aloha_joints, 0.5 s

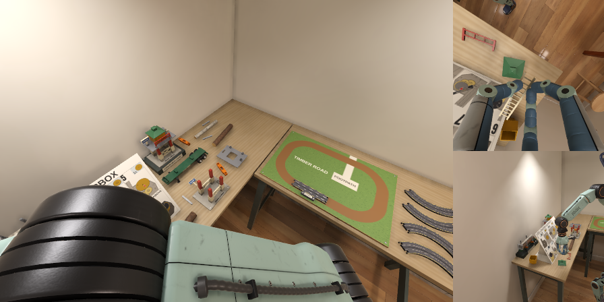R joints -71 39 85 -1 55 -45, 152 543 142, -10 1 -99, -44 90 5, 10, tips 0 -19 146, 12 7 143, -1 6 144. Torso joints 289. Base. Camera 41 174 719, 59 -31 -74, -46 -89 0
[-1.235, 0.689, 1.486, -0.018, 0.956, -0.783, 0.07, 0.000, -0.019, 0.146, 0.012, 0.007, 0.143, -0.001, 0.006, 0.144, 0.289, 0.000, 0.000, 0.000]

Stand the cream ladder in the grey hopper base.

[-1.004, 0.461, 1.752, 0.263, 1.059, -0.950, 0.00, 0.000, -0.010, 0.143, 0.008, 0.004, 0.141, 0.006, -0.003, 0.138, 0.289, 0.000, 0.000, 0.000]
